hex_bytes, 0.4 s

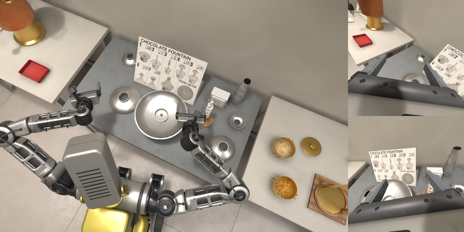R 89 922 402, 8 41 91, 100 0 -9, 101. L -407 923 501, -22 41 88, 97 0 24, 101. Base. Camera 1263, 1 93 36, 100 -1 0

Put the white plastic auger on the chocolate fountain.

8047F380680080080014F8027F580080080080014F84280070C
